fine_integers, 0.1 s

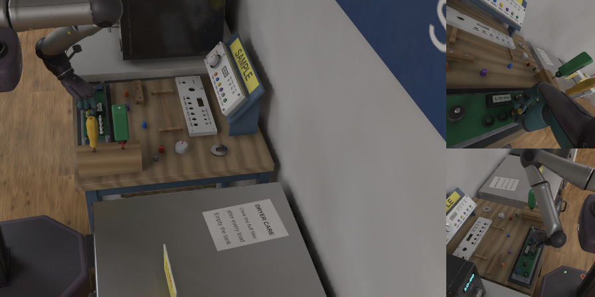R 329 57 55, 2 -5 -100, 72 -69 5, 7, tips 15 35 124, 24 56 126, 6 57 126, -10 41 61, -21 40 55. Base. Camera 297 -1507 1209, 24 72 -65, 96 -27 5
32946,5683,5466,28387,12189,-1,675,1500,3489,12439,2375,5594,12575,577,5735,12597,-998,4070,6138,-2148,4019,5528,0,0,0

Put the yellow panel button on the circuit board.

32996,5604,4912,28294,12128,44,0,1527,3977,12310,2301,5298,12523,568,5432,12456,-1007,4089,6134,-2113,4017,5510,25,24,-1
